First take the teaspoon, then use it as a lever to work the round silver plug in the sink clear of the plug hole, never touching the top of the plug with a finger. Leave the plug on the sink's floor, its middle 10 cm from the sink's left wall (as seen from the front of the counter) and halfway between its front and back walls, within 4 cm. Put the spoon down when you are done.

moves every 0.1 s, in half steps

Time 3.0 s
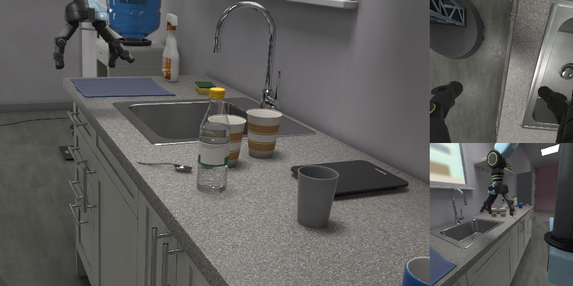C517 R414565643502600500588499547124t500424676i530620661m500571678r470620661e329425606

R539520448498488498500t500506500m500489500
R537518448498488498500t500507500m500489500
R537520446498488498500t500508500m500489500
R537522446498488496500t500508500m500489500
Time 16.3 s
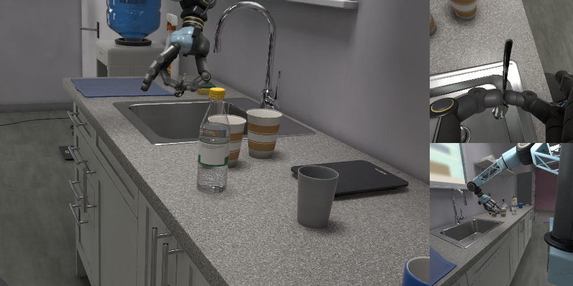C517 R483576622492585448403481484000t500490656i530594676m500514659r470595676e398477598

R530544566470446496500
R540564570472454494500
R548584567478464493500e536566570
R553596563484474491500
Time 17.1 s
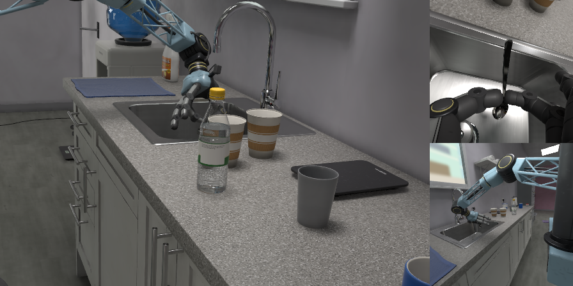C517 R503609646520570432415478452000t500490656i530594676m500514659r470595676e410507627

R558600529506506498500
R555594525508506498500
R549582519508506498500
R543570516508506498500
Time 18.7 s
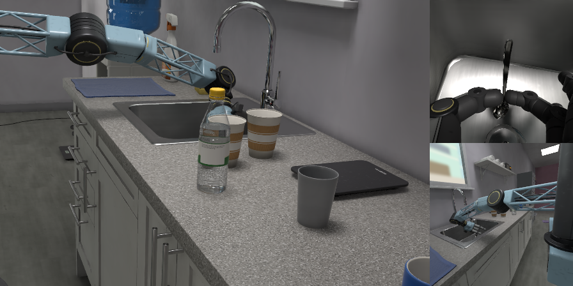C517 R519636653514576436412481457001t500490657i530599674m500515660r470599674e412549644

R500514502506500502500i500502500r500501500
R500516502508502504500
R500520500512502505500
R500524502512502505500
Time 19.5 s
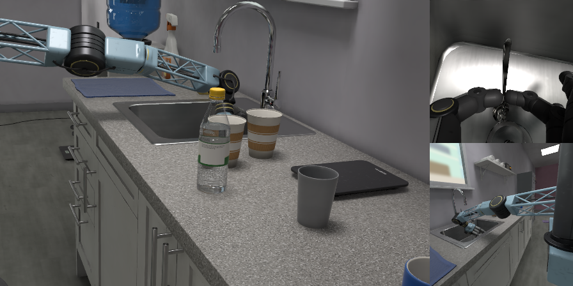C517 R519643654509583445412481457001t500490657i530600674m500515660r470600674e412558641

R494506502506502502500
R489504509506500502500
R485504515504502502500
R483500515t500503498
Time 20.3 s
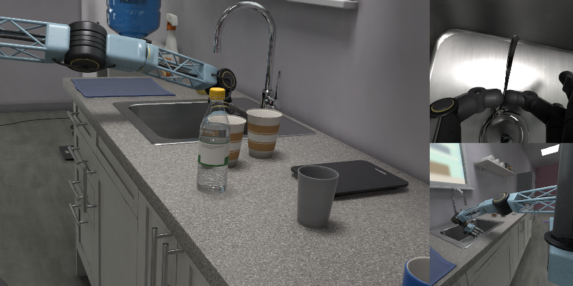C517 R514643658507586449412481457001t500490656i530600674m500514660r470600674e414553635

R477508525502500502500i500497502m500494497r500497501
R477512523502500502500t500503499i500496502m500492496r500496502
R479512525t500504498m500490495
R483512521t500505498m500489495r500498501
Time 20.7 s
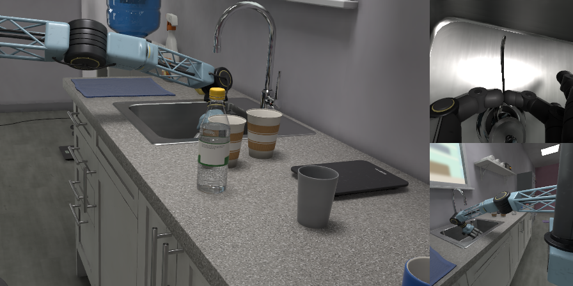C517 R510644663506587450412481457000t500491656i530596676m500512658r470597676e415552633

R494498506500500500500t500503499i500498501m500496498r500498501
Rt500501500m500500501
R498498498i500501499r500501499
R500500500t500502499i500503498m500499500r500503498
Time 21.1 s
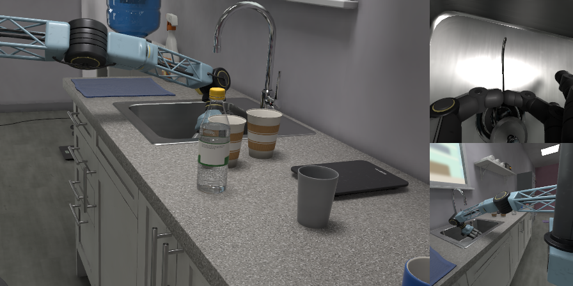C517 R509644664506587450412481457000t500491657i530595676m500511659r470595676e415551633

Ri500504498r500504498
Ri500504499
Ri500503499r500502499
R500498498500500502500m500497499
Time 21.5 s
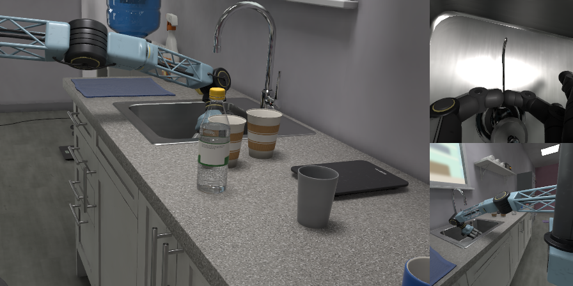C517 R509645664506587450412481457000t500492657i530600674m500512659r470599674e415552633

R500498496
R498498494498500504500r500501500
R499496490498500506500
R495498490498500506500
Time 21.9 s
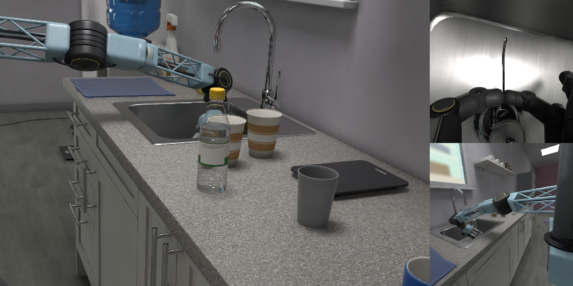C517 R509644662503586449412478457000t500492657i530600674m500512659r470600674e414553635

R491500489498500504500
R484502495
R482500505
R479500517
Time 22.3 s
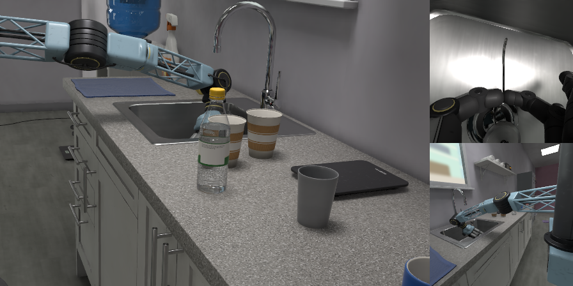C517 R506645661502586449413476457000t500491657i530600674m500512659r470600674e415551632

R479498523
R478500527
R478500529
R478500529e500502508
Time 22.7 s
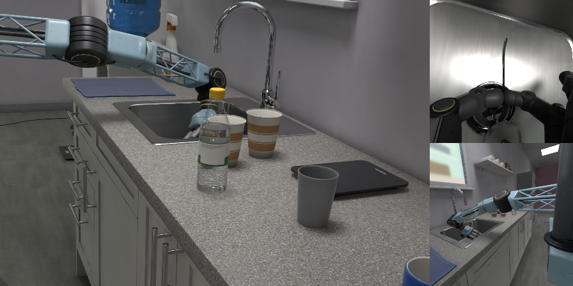C517 R502645667502586449413476457000t500491657i530600674m500512659r470600674e415550633

R478498529e500502506
R481500525
R483498521
R487498517
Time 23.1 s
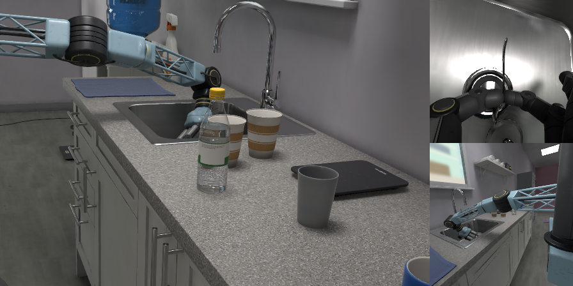C517 R498645672502586449413476457000t500491657i530600674m500512659r470600674e415549634

R491498512
hold
hold
hold
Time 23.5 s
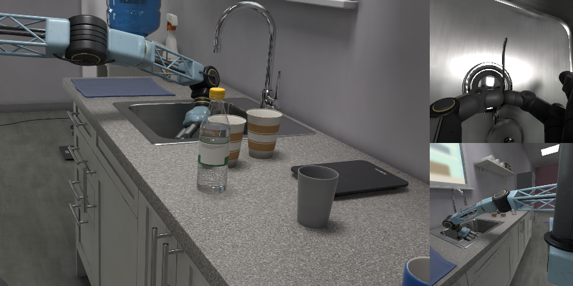C517 R497644673502586449413476457000t500491657i530600674m500512659r470600674e415549635

hold
R500494496
R502486494
R500470494504506498500
R494452500508512498500
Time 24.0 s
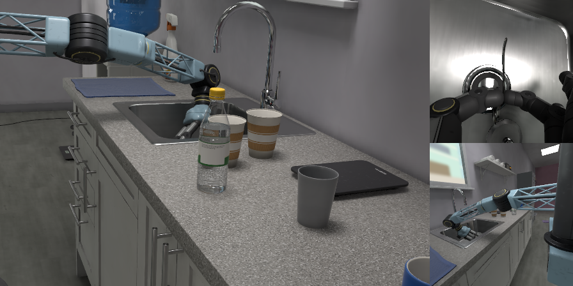C517 R497642673501586449412477458000t500491657i530600674m500512659r470600674e415547633

R488426507514522495500m500496498
R479406513520528493500i500499500r500499500e507432438
R469390518525532491500e504420420
R459382514527532491500t500503499i500498501r500498501e501414408
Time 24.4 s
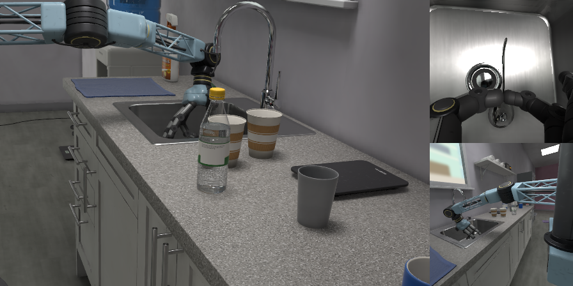C517 R493625675498592461405486472000t500491657i530599674m500512659r470599674e416534622

R450380501524528495500t500504498i500497501m500494497r500497501e495414402
R443386481520520497500i500497502m500493496e488414393
R436402454514512501500t500505498m500492496r500497501e482422387
R430420434510506505500t500505497i500498501m500491495e474430382
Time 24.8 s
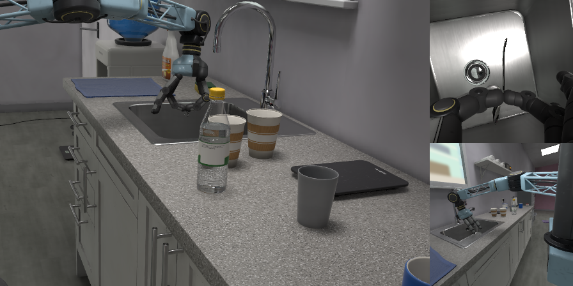C517 R482602673497597474401492485000t500492657i530596676m500512659r470596675e414516600

R423444414506500508500r500499501e471444380
R417464401503496510500t500506497e465456376
R412482397503492510500e459464374
R410496395505490510500e453472373
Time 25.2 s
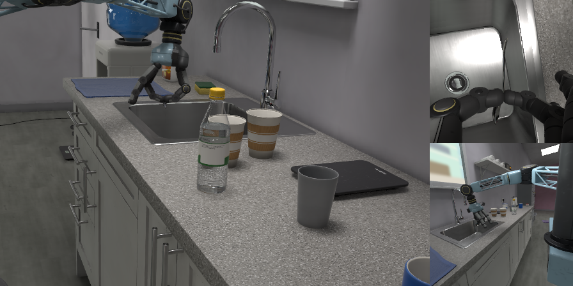C517 R466594654493597477402489482000t500492657i530595676m500512660r470595676e407505575

R408508397509492511500e449482373
R409516399511494511500e445494375
R417522411511496511500e446504387
R428530426509498511500e453512407
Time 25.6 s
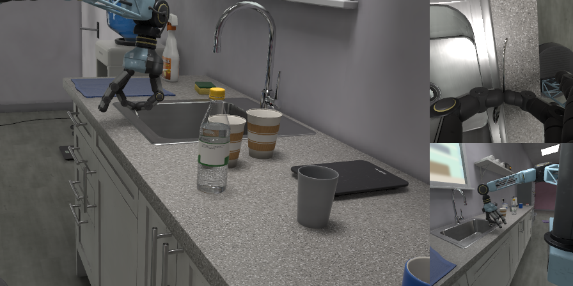C517 R448596634489598483404486477000t500492657i530595676m500512660r470595676e396502550

R451534451508500508500e469518436
R470536468e484522461
R487532487
R494524496502500502500t500504498m500493496r500499500
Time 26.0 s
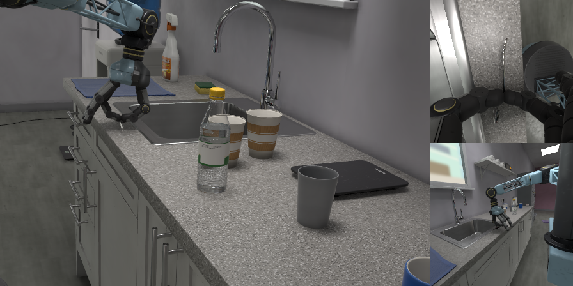C517 R441603627486598487404483476000t500492657i530595676m500512660r470595676e392506540

R498514500t500502499m500495498
Ri500502499r500502499
R500502500i500504498r500504498
Rr500504498
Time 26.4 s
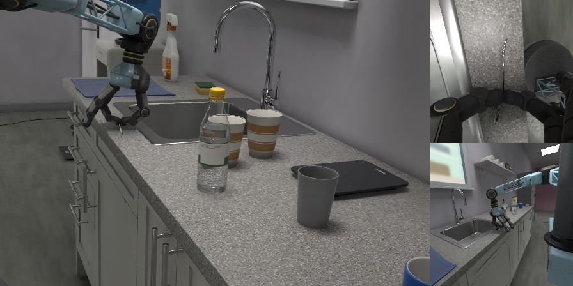C517 R441605627485598488404483476000t500492658i530596675m500512660r470596676e392507540

Rt500503498m500495497
Ri500500501m500494497r500501500
Ri500499501m500495497r500499501
Rt500501499i500499500m500498499r500499500
Rt500499500m500501500
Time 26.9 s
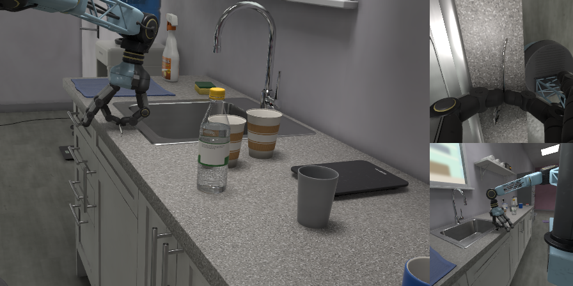C517 R441605627485598488404483476000t500492657i530597675m500512660r470597675e392507540

hold
Rt500498500m500501500
Rm500502500r500501500
Rt500496500m500504500
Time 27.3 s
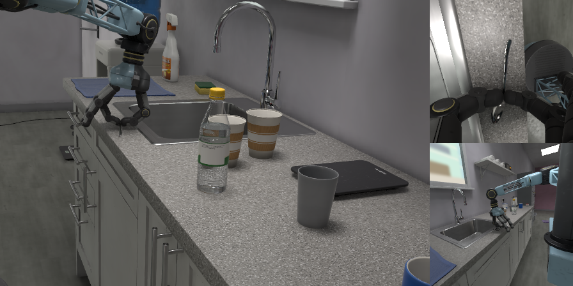C517 R441605627485598488404483476000t500491658i530597674m500513660r470598675e392507540

Rt500491500i500509495m500507500r500509496
Rt500487500i500514492m500509500r500517490
Rt500488500i500521487r500519488
Ri500517489r500516489
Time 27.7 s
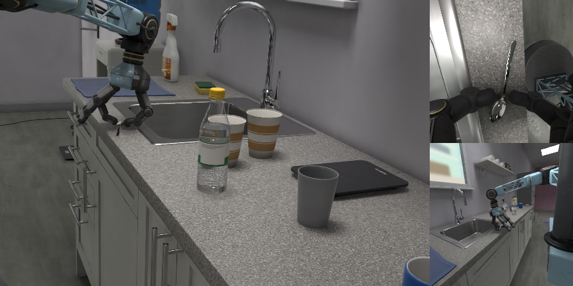C517 R441605627485598488404483476020t500479657i530614665m500522660r470615665e392507540

Ri500510493m500501500r500511491
Ri500507494m500499500r500507494
R500496500t500496500i500505496m500502500
R498488500t500496501m500503501r500503498
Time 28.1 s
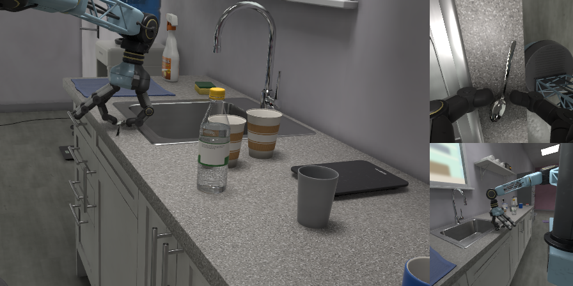C517 R441605627485598488404483476024t500475657i530624657m500523660r470623658e392507540

R498474500t500496501
R494462498t500499501m500501500
R490444495t500496500m500503500e484470495
R486428493t500493500m500507499e478462493
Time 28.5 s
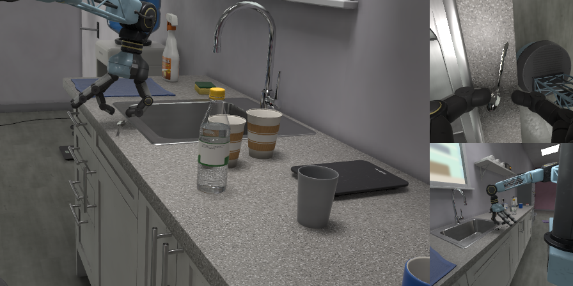C517 R440596626486598488404483476031t500472658i530625657m500526660r470625657e390502539

R482414493t500490501m500510501e472456490
R478410491e468450492
R478416491e468454492
R480430491t500497501e474462495
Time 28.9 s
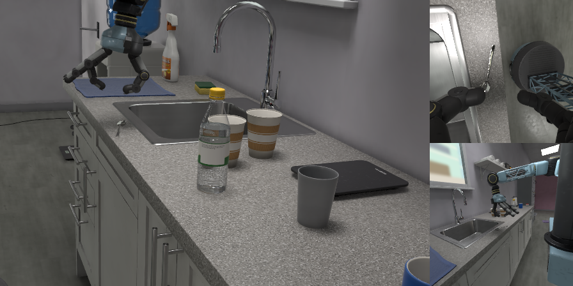C517 R435578624486598488404483476048t500464659i530625657m500535661r470625657e384493537

R486450495e482476497
R490470495e490486499
R496486498
hold
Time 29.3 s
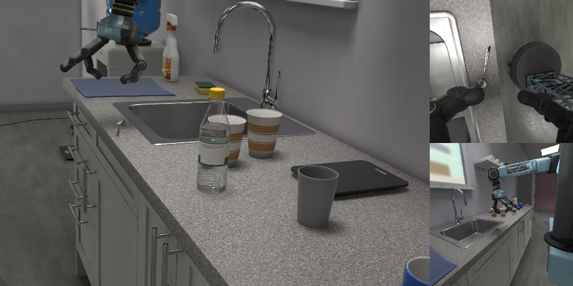C517 R434573624486598488404483476049t500462659i530625657m500535661r470625657e381489536

hold
hold
hold
hold
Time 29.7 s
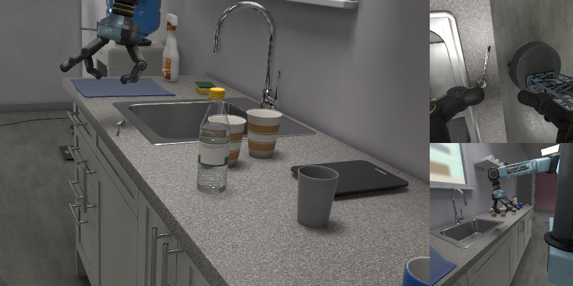C517 R434573624485598488404483476049t500462659i530625657m500535661r470625657e381489536

hold
hold
hold
hold
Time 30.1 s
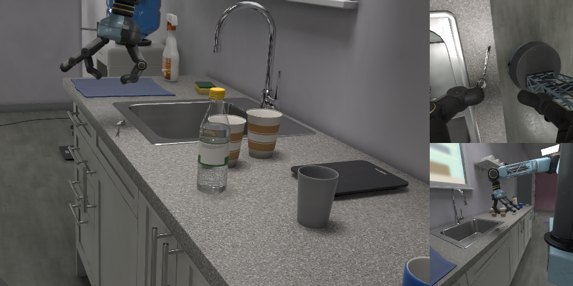C517 R434573624485598488404483476049t500462659i530625657m500535661r470625657e381489536

done
